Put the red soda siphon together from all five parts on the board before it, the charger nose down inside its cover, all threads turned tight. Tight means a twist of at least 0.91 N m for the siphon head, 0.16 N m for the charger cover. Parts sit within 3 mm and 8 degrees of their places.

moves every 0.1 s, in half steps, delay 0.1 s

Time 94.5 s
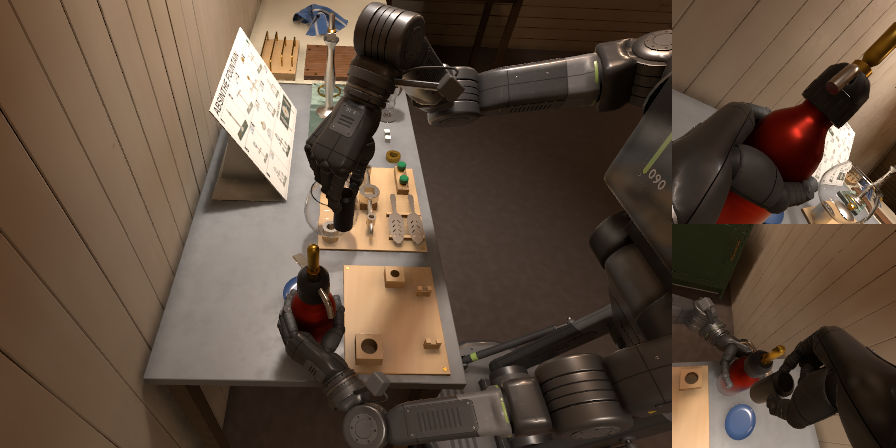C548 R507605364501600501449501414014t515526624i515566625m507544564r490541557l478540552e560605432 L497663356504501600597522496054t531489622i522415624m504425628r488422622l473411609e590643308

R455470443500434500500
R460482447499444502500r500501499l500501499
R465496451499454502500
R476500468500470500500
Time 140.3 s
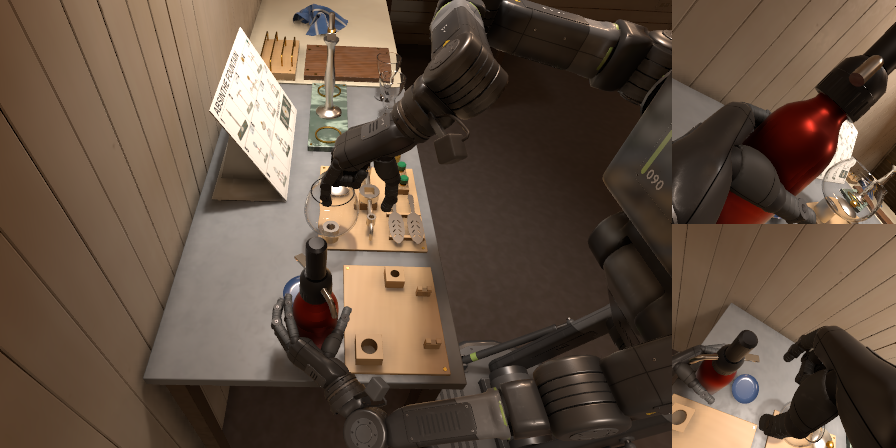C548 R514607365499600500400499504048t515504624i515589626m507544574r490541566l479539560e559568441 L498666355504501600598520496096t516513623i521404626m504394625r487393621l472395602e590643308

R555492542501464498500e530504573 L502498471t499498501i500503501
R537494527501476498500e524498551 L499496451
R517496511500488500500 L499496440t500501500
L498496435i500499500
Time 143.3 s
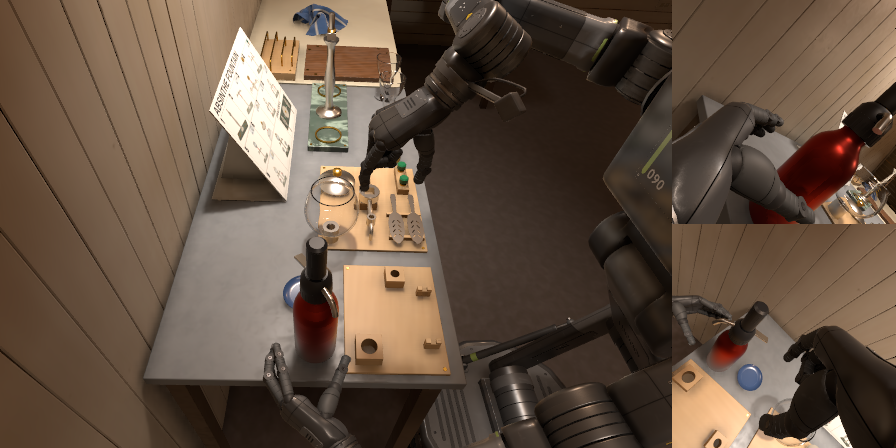C548 R526605374500600500403500478048t515504624i515589626m507544574r490541566l479539560e565569457 L497666332504501600598520496096t515513623i521394624m504394625r487393621l472395602e585636295

done
